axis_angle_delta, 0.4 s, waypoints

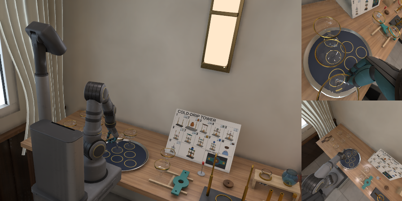R 353 104 127, 3 56 -83, 11 -82 -56, 0, tips 12 33 104, 18 44 105, 3 46 105. Base. Camera -786 -647 977, 84 37 -39, 43 -90 8

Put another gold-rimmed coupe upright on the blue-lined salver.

position: 1.3 -0.3 -2.2; rotation: 0.45 0.89 0.01 2.5; thumb: 0.2 1.1 -0.4; index: -0.1 -0.7 -0.3; middle: 0.0 -0.4 -0.2
base: 0.0 0.0 0.0
